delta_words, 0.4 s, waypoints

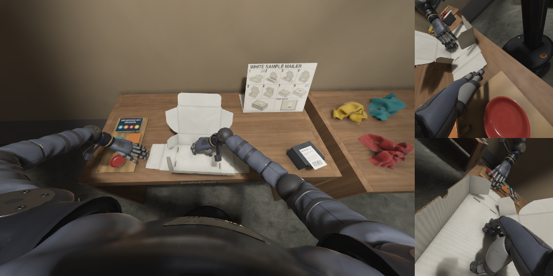R -27 704 349, 0 100 3, -99 0 15, 72, tips 17 3 124, 21 89 125, 4 91 125, -12 91 121, -28 93 108. L -443 712 333, -17 98 0, -98 -17 1, 29, tips 56 -104 75, 27 -144 97, 4 -151 104, -18 -144 97, -39 -121 88. Base. Head 8 57. Camera 721, 0 84 54, 100 0 0

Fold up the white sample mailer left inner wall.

R right 4 down 21 near 6 tipnear 2 tipright 2 open 5t507502500i501501501m499512501r500500500l500500500 L right 12 down 24 away 2 tipright 15 open 4t500500500i500501501m499491490l500498497 B500500500
